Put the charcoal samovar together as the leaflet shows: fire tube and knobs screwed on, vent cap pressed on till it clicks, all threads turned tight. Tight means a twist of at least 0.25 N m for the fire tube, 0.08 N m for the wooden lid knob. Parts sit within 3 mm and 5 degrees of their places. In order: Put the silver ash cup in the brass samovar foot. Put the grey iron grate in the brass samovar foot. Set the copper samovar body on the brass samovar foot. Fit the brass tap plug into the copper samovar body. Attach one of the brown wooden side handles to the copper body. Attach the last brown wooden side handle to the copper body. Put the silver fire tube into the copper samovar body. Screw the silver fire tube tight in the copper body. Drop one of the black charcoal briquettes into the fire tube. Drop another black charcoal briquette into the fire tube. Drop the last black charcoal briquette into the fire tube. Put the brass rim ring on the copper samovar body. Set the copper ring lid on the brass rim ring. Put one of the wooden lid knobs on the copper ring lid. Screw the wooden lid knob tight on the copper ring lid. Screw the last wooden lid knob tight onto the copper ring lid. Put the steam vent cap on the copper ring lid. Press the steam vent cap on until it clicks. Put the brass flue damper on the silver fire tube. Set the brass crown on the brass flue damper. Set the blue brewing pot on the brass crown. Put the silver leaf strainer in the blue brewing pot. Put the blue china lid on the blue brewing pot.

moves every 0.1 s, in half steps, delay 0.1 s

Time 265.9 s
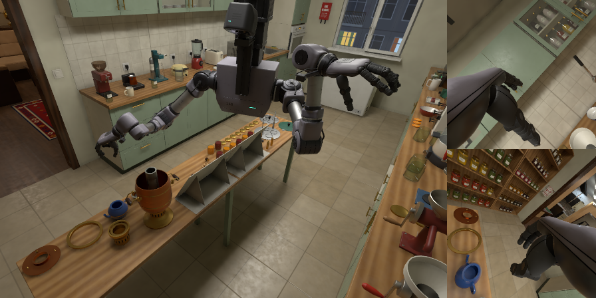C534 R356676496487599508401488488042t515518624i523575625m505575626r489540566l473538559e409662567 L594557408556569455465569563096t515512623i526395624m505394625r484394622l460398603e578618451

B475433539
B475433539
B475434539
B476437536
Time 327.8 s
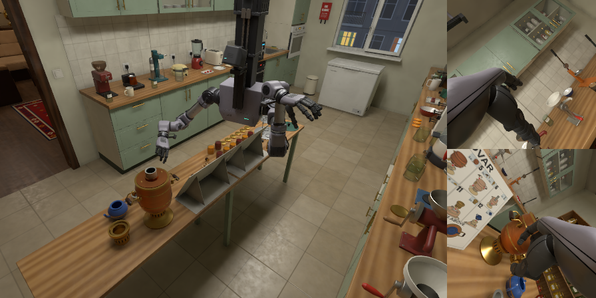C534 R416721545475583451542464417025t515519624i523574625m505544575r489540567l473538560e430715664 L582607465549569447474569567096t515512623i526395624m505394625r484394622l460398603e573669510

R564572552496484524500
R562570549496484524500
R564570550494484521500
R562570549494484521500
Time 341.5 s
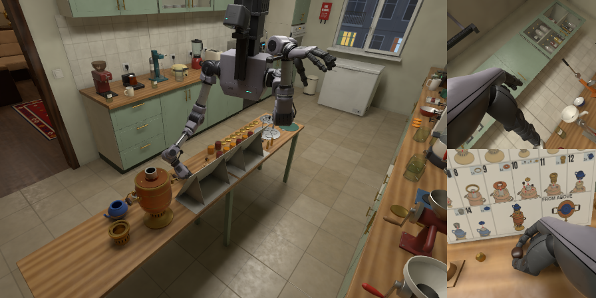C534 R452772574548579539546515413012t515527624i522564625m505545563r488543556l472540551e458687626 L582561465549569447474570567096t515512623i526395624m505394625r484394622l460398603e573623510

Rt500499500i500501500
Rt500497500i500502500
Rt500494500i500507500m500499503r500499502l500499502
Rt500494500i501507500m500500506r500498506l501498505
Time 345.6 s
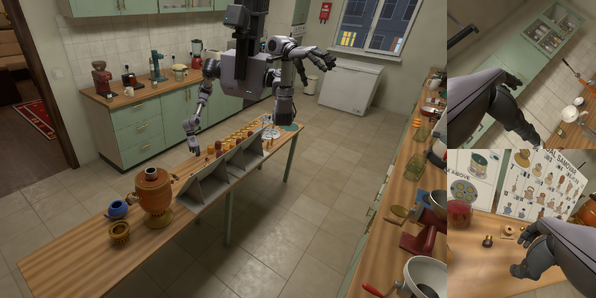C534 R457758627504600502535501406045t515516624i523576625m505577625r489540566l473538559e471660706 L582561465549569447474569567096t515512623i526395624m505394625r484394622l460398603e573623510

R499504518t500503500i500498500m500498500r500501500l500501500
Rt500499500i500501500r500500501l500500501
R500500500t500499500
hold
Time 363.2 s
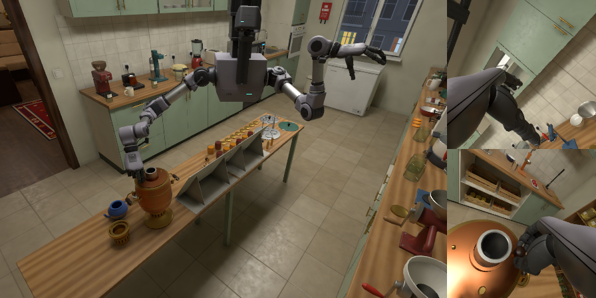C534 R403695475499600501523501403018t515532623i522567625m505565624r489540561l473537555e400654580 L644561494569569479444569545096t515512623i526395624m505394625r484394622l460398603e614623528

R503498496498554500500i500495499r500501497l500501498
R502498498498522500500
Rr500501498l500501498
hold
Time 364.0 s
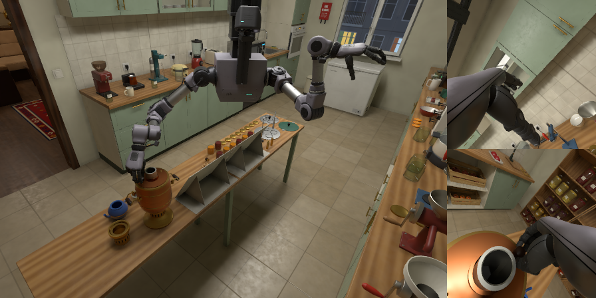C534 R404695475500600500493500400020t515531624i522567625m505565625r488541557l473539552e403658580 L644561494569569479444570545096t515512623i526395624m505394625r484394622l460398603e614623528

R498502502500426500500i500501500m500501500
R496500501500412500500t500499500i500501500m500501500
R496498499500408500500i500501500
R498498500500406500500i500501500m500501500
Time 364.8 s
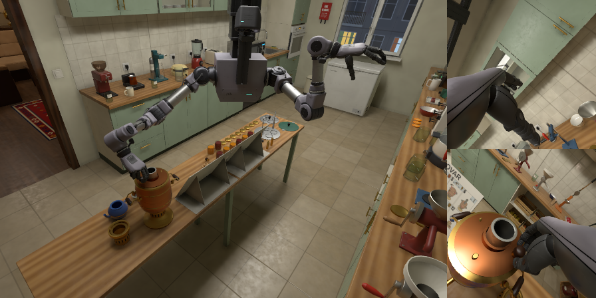C534 R402695475500600499594500466022t515531624i523570625m505566625r489540565l473537559e410651554 L644561494569569479444570545096t515512623i526395624m505394625r484394622l460398603e614623528

R504500501502488500500t501506498i500496499m500497498r500500498l500501498
R497504504504538503500t502512496i499493499m500494498r500500497l500500497
R498502502502574502500t501509498i500496499m500496499
R501500504500590500500t501509498i500496499m500496499r500500497l500500498
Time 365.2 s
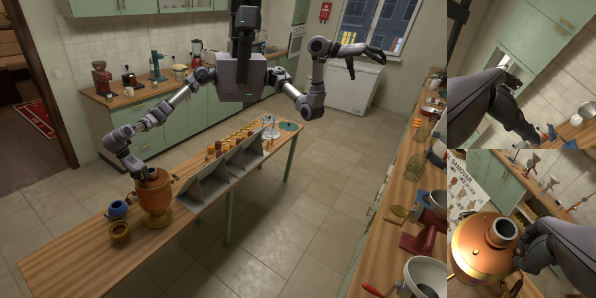C534 R403695474499600500589501455019t515533623i522568625m505565624r489540563l473538557e410652555 L644561493569569479444570545096t515512623i526395624m505394625r484394622l460398603e614623528

R504500503500594500500i500495499m500495499r500500497l500500498
R504502501498594498500t501510497i500494499m500494498l500500498
R504502499496594497500r500501497l500500498
R504500499498592500500t501511497l500501498
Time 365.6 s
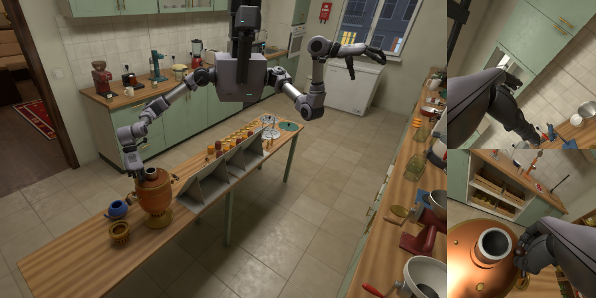C534 R403695475499600501540501408018t515533624i522568625m505565624r489540560l473537555e400651575 L644561494569569479444569545096t515512623i526395624m505394625r484394622l460398603e614623528

R505500497498588500500t501508498i500496499m500496499r500500498
R503500496498554500500t500503500i500499500m500499500r500499501l500500501
R500500498498512500500t501500500i500501500m500501500r500499502
R500502500500464500500t501500500
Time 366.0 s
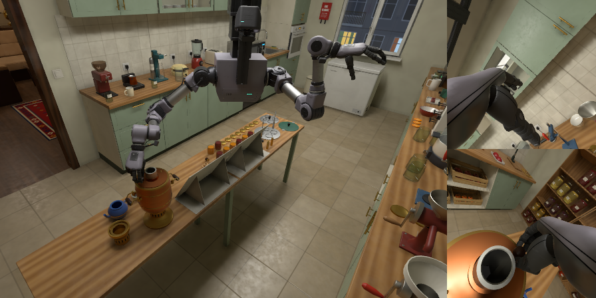C534 R404695475500600500494500400020t514531624i522568625m505565625r489540559l473538554e403657580 L644561494569569479444570545096t515512623i526395624m505394625r484394622l460398603e614623528

R500502502500428500500t501500499i500502500m500501500
R498500500500412500500t500499500m500501500
R496498499500410500500i500501500m500501500
R498498500500406500500t500499500i500501500
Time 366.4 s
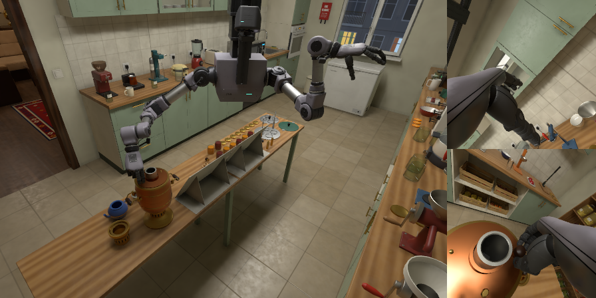C534 R403695475499600501551501414023t515531624i523570625m505567625r489540560l473538555e400651574 L644561494569569479444570545096t515512623i526395624m505394625r484394622l460398603e614623528

R498498500500406500500i500499500m500501500r500500506l500500505
R500500500500408500500t500499500i500501500
R500500500500414498500t500504500i500498500m500498500r500500504l500500503
R502498500502446498500t501509498i500496499m500496499r500501498l500500498
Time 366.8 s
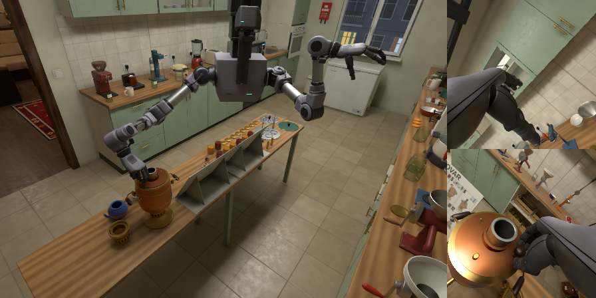C534 R403695475500600499594499466024t515530624i523570625m505568625r489540566l473538559e410651554 L644561494569569479444570545096t515512623i526395624m505394625r484394622l460398603e614623528

R502498500502488500500t501513496i500494499m500493498r500500497
R498502502502538502500t501509497i500496499m500496498r500500497
R498502502502576502500t501509497i500496499m500495498r500500497l500500498
R502500502502590500500t501510497i500495499m500494498l500500498
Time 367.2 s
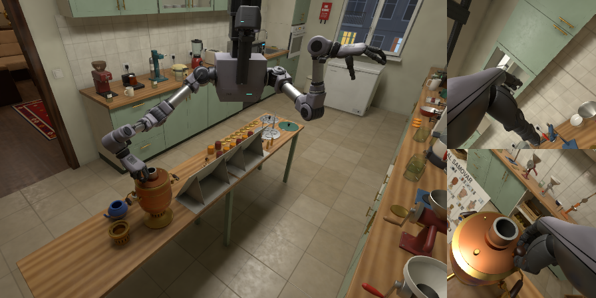C534 R403695475499600500585501447019t515534623i522568625m505567624r489540562l473538556e407652561 L644561494569569479444570545096t515512623i526395624m505394625r484394622l460398603e614623528

R504500503500592500500r500500497l500500498
R504502501498592500500r500501497l500500498
R504500499498592500500m500495499l500501498
R504500499498592500500
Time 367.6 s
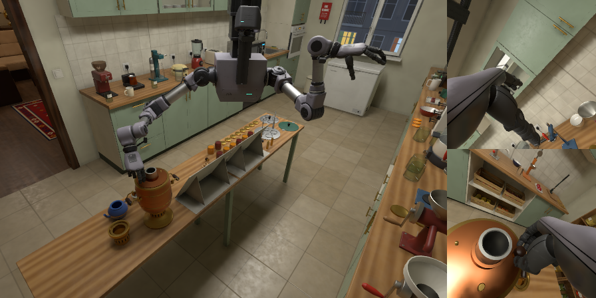C534 R403695475499600501540501408018t515533623i522568625m505566624r488541559l473538554e400651575 L644561494569569479444569545096t515512623i526395624m505394625r484394622l460398603e614623528

R503500496496586499500t501508498i500497500m500496499r500500499l500500499
R502500498496554499500t501503499i500499500m500499499l500499500
R500500498498512500500t500500499i500501500m500501500r500500501l500499501
R498500500500464502500t500499500
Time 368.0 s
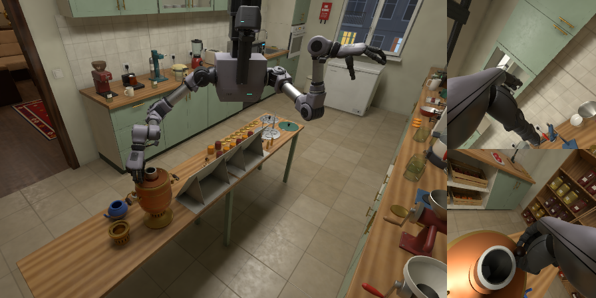C534 R404695475500600500493500400020t514532623i522568625m505567624r488541558l473538553e403657580 L644561494569569479444570545096t515512623i526395624m505394625r484394622l460398603e614623528

R498500500502426502500i500501500m500501500
R496500501502410500500i500501500m500501500
R498498500500408498500
R498498500500408498500
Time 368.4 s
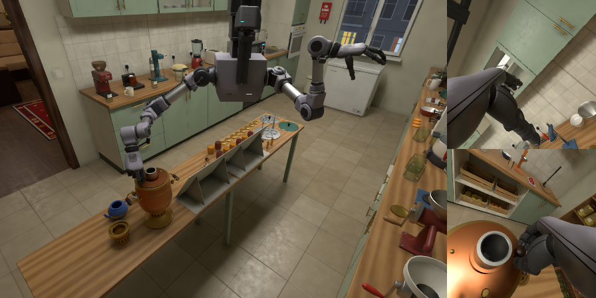C534 R403695475499600501552501414023t514532624i523570625m505568625r488541559l473537554e400651574 L644561494569569479444570545096t515512623i526395624m505394625r484394622l460398603e614623528

R498498500500406500500t501499501m500500501r500499507l500500506
R500498498500406500500t501498501i500501501m500501501
R500500498500414498500t501503499i500498500m500498500r500499505l500500504
R502500500500446498500t501511497i500495499m500494498r500500499l500501498
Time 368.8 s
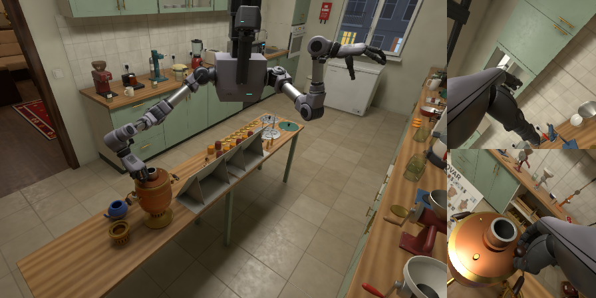C534 R403695475500600499594500466024t515531624i523570625m505569625r489540565l473537559e410651553 L644561494569569479444570545096t515512623i526395624m505394625r484394622l460398603e614623528

R502498500502488500500t501514496i499493499m500493498r500500497l500500497
R499502504504538503500i500494499m500494498
R500500502502576502500m500494498r500500497l500500498
R500500502500590500500m500493498r500500497l500500498
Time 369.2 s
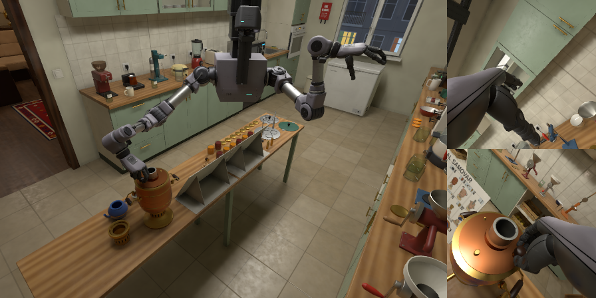C534 R403695475499600500585501448019t515534624i522568625m505567625r489540562l473538556e407652560 L644561494569569479444570545096t515512623i526395624m505394625r484394622l460398603e614623528

R502502502500594500500l500500498
R504502501500594500500m500494498r500501497l500501498
R504500499498592500500
R504500499496592499500r500501497l500501498
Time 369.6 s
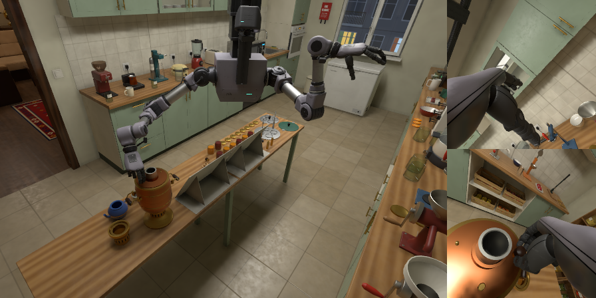C534 R403695475499600502532502405019t515534624i522568625m505566625r488541558l473538554e400652577 L644561494569569479444569545096t515512623i526395624m505394625r484394622l460398603e614623528

R502500498496588499500
R502500498498556500500
R500500498498520500500t502512496r500501499l500501499
R498500498
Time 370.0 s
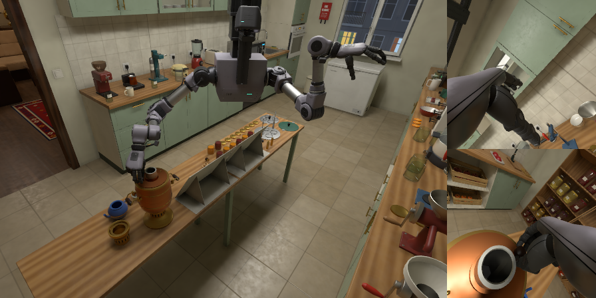C534 R404695475500600500491500400019t515533624i522567625m505566625r488542556l473539552e403658580 L644561494569569479444570545096t515512623i526395624m505394625r484394622l460398603e614623528

hold
Rt501509497i500496499m500496499
Rt500503500i500499500m500499500
R500500498500492500500t500499500i500501500m500501500
R500500500500458500500
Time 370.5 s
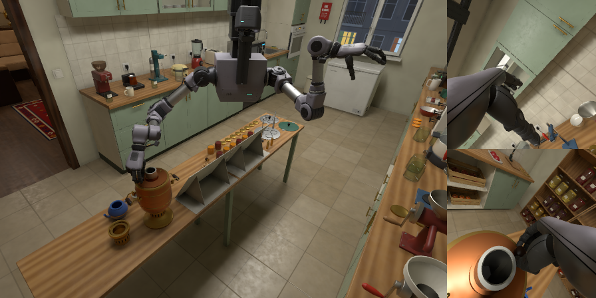C534 R404695475500600500491500400020t515532624i522568625m505566625r488542556l472540552e403658580 L644561494569569479444570545096t515512623i526395624m505394625r484394622l460398603e614623528

R498502502500426500500i500501500m500501500
R496500501500410500500t500500499i500502500m500501500
R498498500500410500500t500498500i500502500m500502500
R498498500500406500500i500502500
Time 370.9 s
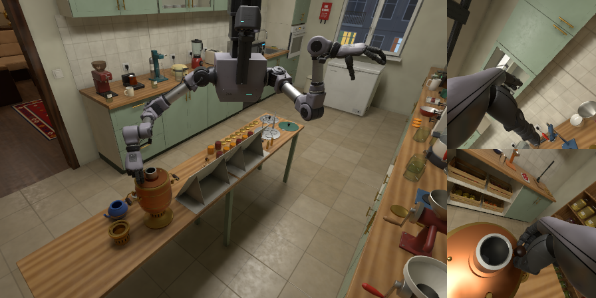C534 R403695475499600500544501410023t515531624i523570625m505568625r488542556l472540552e400651575 L644561494569569479444569545096t515512623i526395624m505394625r484394622l460398603e614623528

R498498500500406500500i500499500m500499500r500498510l501498508
R500498498500408500500t500502501i499494500m500496500
R502498498500412498500i499491500m500495500
R502498498502446498500i500495500m500501500r500500503
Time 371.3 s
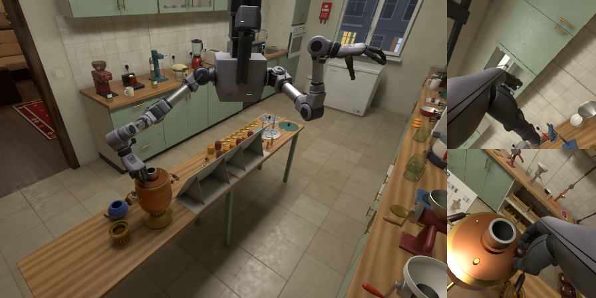C534 R403695475500600499591500459022t515531624i522568625m505568625r489540565l473538559e410651554 L644561494569569479444570545096t515512623i526395624m505394625r484394622l460398603e614623528

R502500500502490500500t500502499i500500499m500499500
R497502504504538503500t500509497i500499499m500497499r500500498l500500499
R498502502502574502500t501514495i500496498m500493498r500500497l500500497
R502500502500590500500i499493499
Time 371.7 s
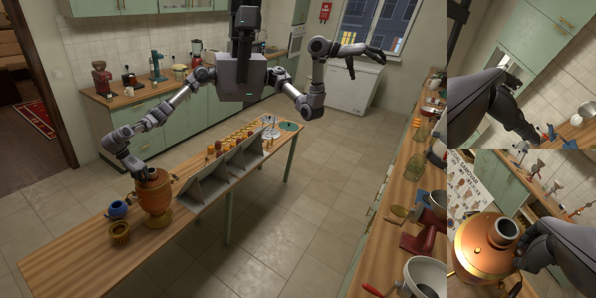C534 R403695475499600500589501455020t515532624i522567625m505567625r489540565l473538559e407652560 L644561494569569479444570545096t515512623i526395624m505394625r484394622l460398603e614623528

R502500502500594500500i499493498m500493497r500500497
R502500500498594498500r500500497l500500498
R504500499496592497500l500500498
R504500499498594500500m500494498r500500497l500500498
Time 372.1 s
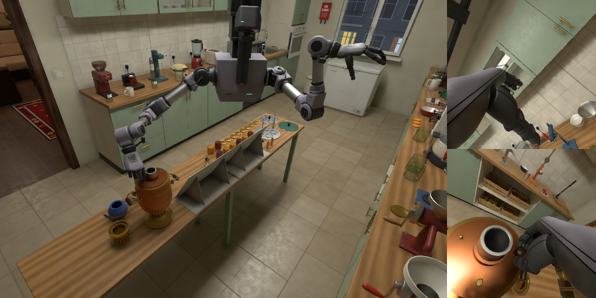C534 R403695475500600501539501408018t515533624i522566625m505566625r489540561l473538556e399652578 L644561494569569479444569545096t515512623i526395624m505394625r484394622l460398603e614623528

R503498496498584500500t501509497i500496499m500495498
R503498496498552500500t501503500i500499500m500498500r500500501l500500501
R500500498500512502500t501500500i500501500m500501500
R498500500500462502500
